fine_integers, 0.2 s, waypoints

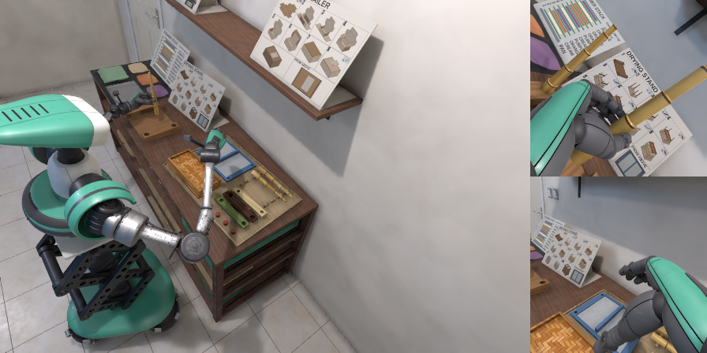R 533 -52 339, 10 63 -77, 84 36 41, 96, tips 15 -12 123, 21 106 124, 4 106 125, -13 107 122, -28 104 102. L 580 568 195, 85 -52 1, -52 -85 0, 19, tips 15 -29 124, 21 -63 125, 4 -63 125, -13 -63 122, -27 -59 109. Base. Camera -7 -892 1191, 52 46 -72, 75 -65 12
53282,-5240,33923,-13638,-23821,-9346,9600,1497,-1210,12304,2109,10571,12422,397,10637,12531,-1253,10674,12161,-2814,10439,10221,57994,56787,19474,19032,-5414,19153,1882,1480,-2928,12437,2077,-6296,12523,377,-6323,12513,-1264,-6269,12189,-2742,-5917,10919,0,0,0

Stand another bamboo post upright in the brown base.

53063,-5480,34051,-13645,-23822,-9383,9600,1492,-1200,12307,2113,10562,12425,393,10631,12533,-1256,10666,12164,-2816,10434,10224,57794,56578,19765,19009,-5454,19180,401,1353,-4528,11984,2032,-5404,12226,441,-5929,12332,-1254,-6031,12145,-2750,-5993,10916,337,4301,908
